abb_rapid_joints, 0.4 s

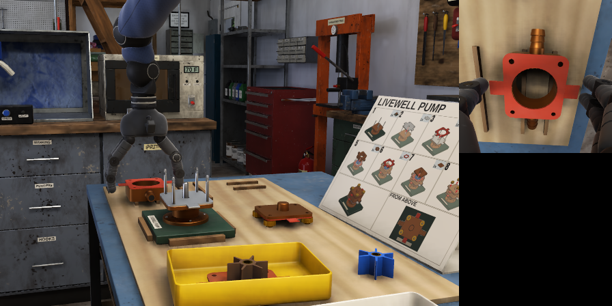R joints 113 -10 -115 101 -57 16 33, 574 280 53, 1 0 -100, -98 19 -1, 142, tips 0 -83 176, 15 81 178, -15 81 178. Torso joints 656. Base. Camera 152 -927 331, 47 87 -16, 88 -47 1
MoveAbsJ [113.0,-10.5,-115.0,101.4,-57.5,16.2,32.7], vmax, fine, tool0;
g_MoveTo 141.9;
Set_thumb [0.0,-83.1,176.4];
Set_index [15.2,81.3,178.0];
Set_middle [-15.2,81.4,178.4];
Set_torso [656.0];
Set_base [0.0,0.0,0.0];

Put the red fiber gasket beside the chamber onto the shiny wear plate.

MoveAbsJ [112.9,-10.5,-115.0,101.4,-57.4,16.0,32.6], vmax, fine, tool0;
g_MoveTo 142.2;
Set_thumb [0.0,-83.3,176.2];
Set_index [15.2,81.6,177.9];
Set_middle [-15.2,80.9,177.7];
